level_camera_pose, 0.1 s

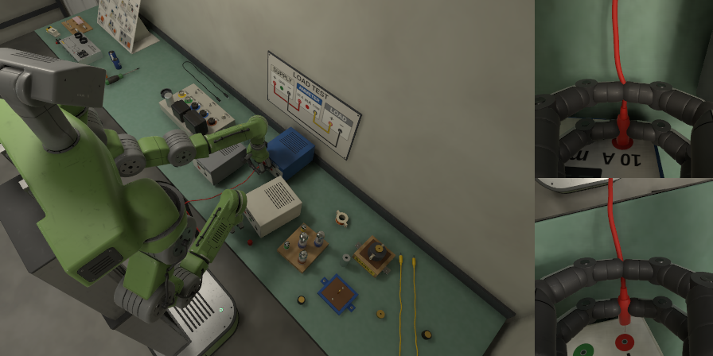R -143 1211 607, -14 97 22, -52 -26 81, 0, tips 19 -6 130, 18 5 130, -18 10 129, -18 -10 129. L -34 1212 859, 0 100 -6, -68 4 73, 0, tips 19 4 129, 18 -6 129, -18 -10 129, -18 10 129. Base. Camera 1245, 0 83 56, 100 0 0
R464803402486597522448474581000t500500500i500500500m500500500r500500500 L492803465500600494432504573000t500500500i500500500m500500500r500500500 B500500500

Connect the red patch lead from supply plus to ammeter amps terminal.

R465802402t499523480i500467467m500468471r500532472 L491803464500600494432504573000t500479481i500533469m500531472r500468472
